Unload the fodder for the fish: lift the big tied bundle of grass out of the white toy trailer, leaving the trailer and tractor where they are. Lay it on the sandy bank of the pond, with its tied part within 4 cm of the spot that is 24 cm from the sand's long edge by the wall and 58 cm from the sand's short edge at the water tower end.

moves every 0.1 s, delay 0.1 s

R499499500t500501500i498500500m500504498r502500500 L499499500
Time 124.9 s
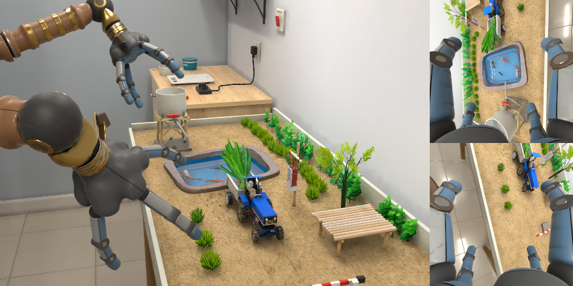C521 R469603434534577554579507440195t500390679i609500679m500609679r391500679e348552434 L456583581559576471442514420195t500610679i610500679m500390679r390500679e326552552

Rt500503501i493500502m500511495r507500502
Rt500520506i487500504m500512494r513500504
Rt500520506i487500504m500512494r513500504
Rt500520505i487500503m500511494r513500503
Rt500523503i487500503m500510494r513500503
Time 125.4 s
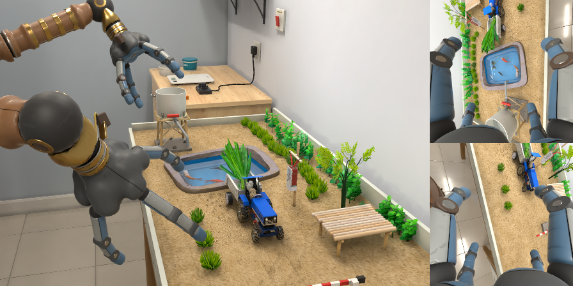C521 R469603434534577554579507440194t500409685i596500683m500623672r404500683e348552434 L456582581559576471442514420195t500610679i610500679m500390679r390500679e326552552

Rt500527500i487500502m500509494r513500502
Rt500526499i487500502m500508495r513500502
Rt500526496i487500501m500508494r513500501
Rt500525494i487500501m500507495r513500501
Rt500525492i487500500m500505496r513500500
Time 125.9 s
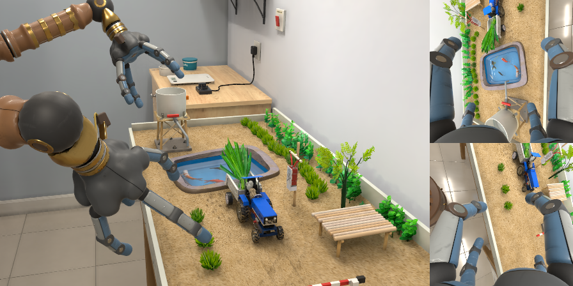C521 R469603434534577554579507440167t500450684i576500686m500637664r424500686e348552434 L456582581559576471442514420195t500610679i610500679m500390679r390500679e326552552

Rt500524490i487500500r513500500
Rt500522488i487500499r513500499
Rt500519489i487500499r513500499
Rt500515492i487500498r513500498
Rt500512495i488500498r512500498
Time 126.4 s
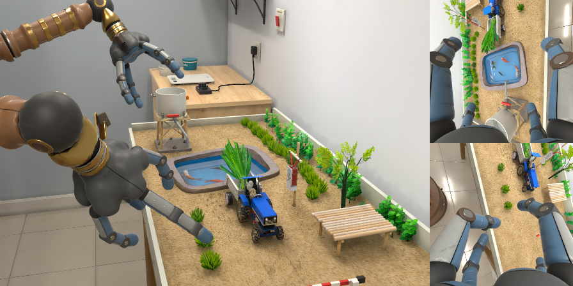C521 R469603434534577554579507440132t500489666i554500685m500640661r446500685e348552434 L456582581559576471442514420195t500610679i610500679m500390679r390500679e326552552

R498499500t500511496i489500499r511500499
Rt500511495i491500499r509500499
Rt500511494i491500499r509500499
Rt500512493i491500499r509500499
Rt500511492i491500498r509500498
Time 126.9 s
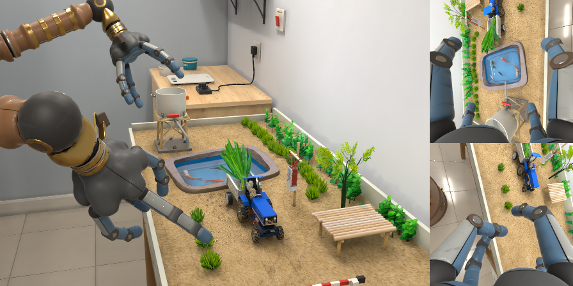C521 R469603434534577554579507440113t500507658i539500683m500640661r461500683e348552434 L456582581559576471442514420195t500610679i610500679m500390679r390500679e326552552

R499499500t500511491i491500498r509500498
R499498500t500513484i491500498r509500498
Rt500513485i492500498r508500498e501505500 Le502505501
Rt500512485i492500498r508500498e501510500 Le503510502
Rt500509487i494500498r506500498e502513500 L499498500e504513503
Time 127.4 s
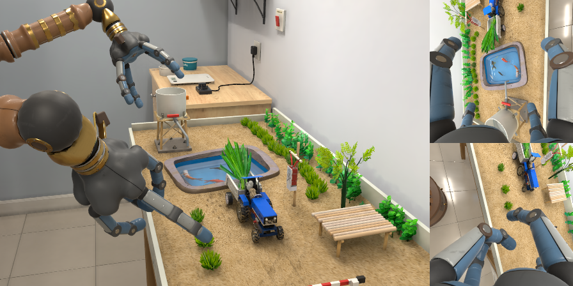C521 R469603434534577554579507440095t500526639i528500680m500640661r472500680e348553434 L456583581559576471442514420195t500610679i610500679m500390679r390500679e326553552

Re502515499 Le505515503
Rt500503494e503517499 Le506517503
Rt500501495i499500500r501500500e504519500 Le507519504
Re504520500 Le507520504
Rt500501495e504521499 Le508520504
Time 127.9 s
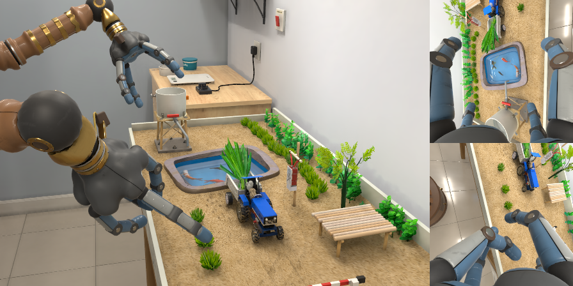C521 R469602433534577554579507439087t500534625i523500679m500640661r477500679e349564434 L456582581559576471442515420195t500610679i610500679m500390679r390500679e329564554

Re505521499 Le508520505
Re506520499 L499499500e508520505
Re506519499 Le509518505
Re506517499 Le508516505
Re505515499 Le507514504
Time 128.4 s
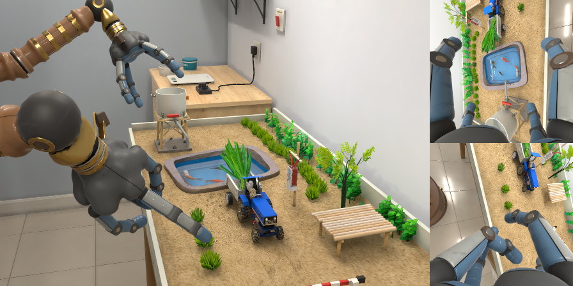C521 R469602433534577554579507439086t500535622i523500679m500640661r477500679e351572434 L456582581559576471442515420195t500610679i610500679m500390679r390500679e332572556

R499500500e505512499 L499500500e506511503
Re504509499 L499500501e505508503
Rt500500501 Le503505502
hold
Rt500499500
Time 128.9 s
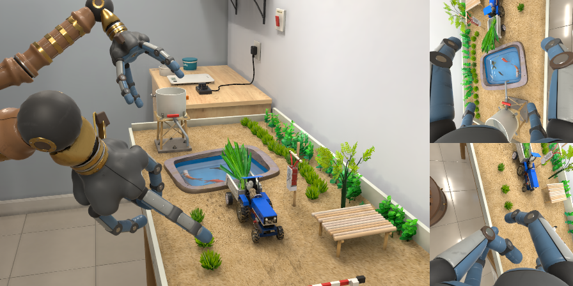C521 R469602433534577554579507440086t500535622i523500679m500640661r477500679e352578433 L456582581559576471442515420195t500610679i610500679m500390679r390500679e334578557

Rt500500499
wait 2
R501500504498499497500
R503501508496497493500t500500502
R505500514493494488500t500500501
R508499519489492483500
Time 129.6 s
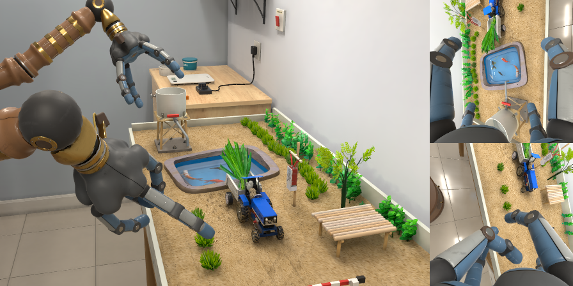C521 R470603435537577553581502441086t500535622i523500679m500640661r477500679e351578434 L456582581559576471442514420195t500610679i610500679m500390679r390500679e334578557

R510499525486489479500t500500499
R512499529483487477500
R514498531481486477500
R515499532481486478500
R516499534480485479500t500500502
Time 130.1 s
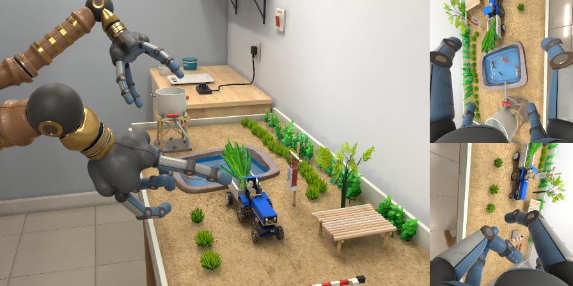C521 R477603448554573542584458466086t500535622i523500679m500640661r477500679e340577435 L456582581559576471442514420195t500610679i610500679m500390679r390500679e334578557

R516499535479484480500t500500501
R517499535478484481500t500500499
R518500536477483483500
R519500539476482485500
R519500539476482487500
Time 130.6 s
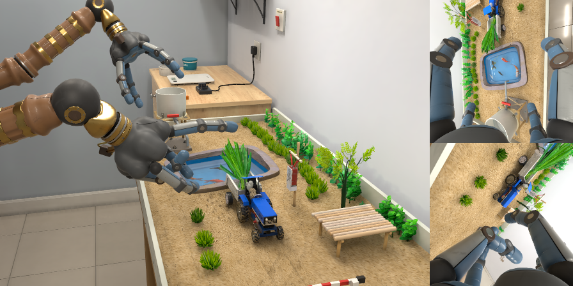C521 R487603467567567533567427514086t500535622i523500679m500640661r477500679e339577434 L456582581559576471442514420195t500610679i610500679m500390679r390500679e334578557

R520501540476482489500
R521502541476480491500t500500502
R522502541476479494500t500500501
R521503541476479497500
R522504541477478500500t500500499
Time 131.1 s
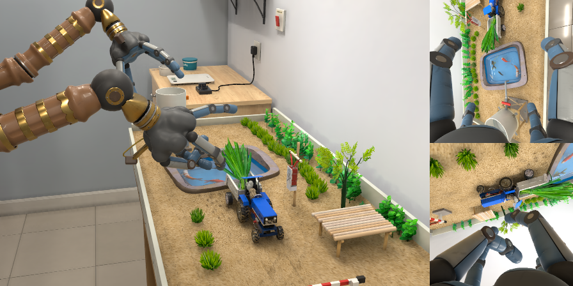C521 R499604489568568527538436567086t500535623i523500679m500640661r477500679e355578437 L456582581559576471442514420195t500610679i610500679m500390679r390500679e334578557

R522506541479477503500
R522508540481476507500
R521510539483476511500
R520510534486477514500t500500502
R518511529489479516500t500500501e565471528
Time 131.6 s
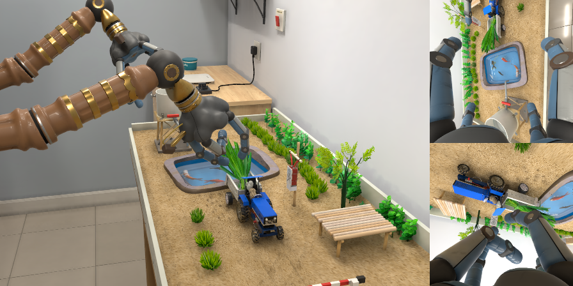C521 R511609511550583525504470595086t500535622i523500679m500640661r477500679e386573447 L456583581559576471442514420195t500610679i610500679m500390679r390500679e334578557

R515511524492482518500t500500499e560467529
R511511521495486519500
R510511515496489518500
R507510511498491517500
R505508507499493514500
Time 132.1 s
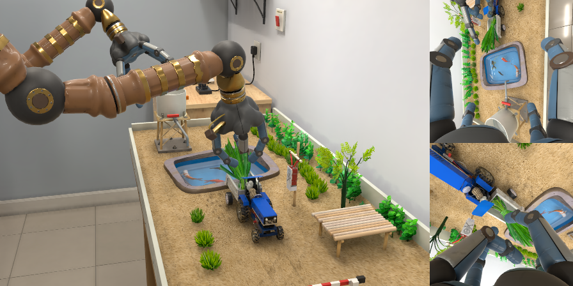C521 R519617524512597521480481596086t500535621i523500679m500640661r477500679e417555461 L456583581559576471442514420195t500610679i610500679m500390679r390500679e334578557

R503505504499496509500t500500502
R501502501500498505500t500500501
hold
Rt500500499
hold
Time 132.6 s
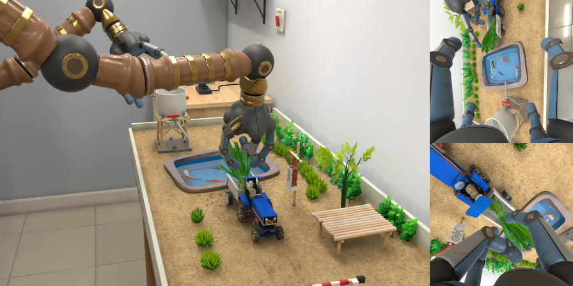C521 R520620527495598520476479595086t500535623i523500679m500640661r477500679e429543466 L456583581559576471442514420195t500610679i610500679m500390679r390500679e334578557

R499499499
hold
Rt500500502
Rt500500501
Rt500500499
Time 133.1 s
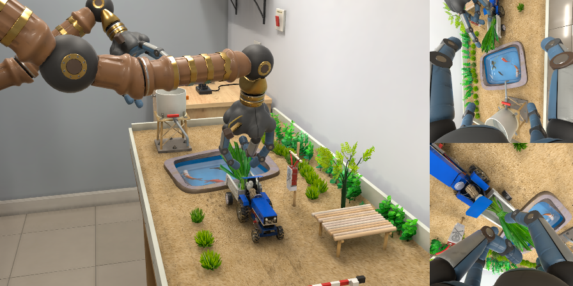C521 R520620527495598520476479595086t500535623i523500679m500640661r477500679e429543466 L456583581559576471442514420195t500610679i610500679m500390679r390500679e334578557

hold
hold
R499503499500501500500
R498508500
R498512500t500500502
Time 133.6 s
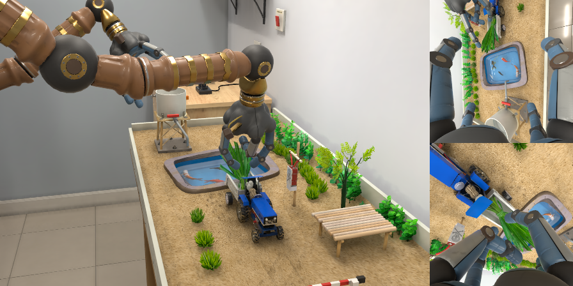C521 R520621527495598520477479595086t500535621i523500679m500640661r477500679e429543466 L456583581559576471442514420195t500610679i610500679m500390679r390500679e334578557

R498515500500501500500t500500501
R499515500t500499500
R499513499
R499509499t500500499
R498507499
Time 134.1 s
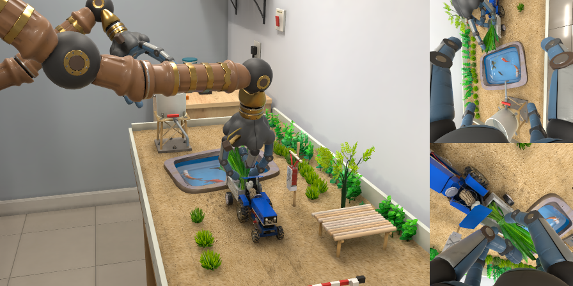C521 R520630527495598520478479595087t500534622i523500679m500640661r477500679e430541467 L456583581559576471442514420195t500610679i610500679m500390679r390500679e334578557

R498504499
R498503499t500500502
R499501499t500500501i502499502
Rt500500499i505499503
Rt500500499i507498504
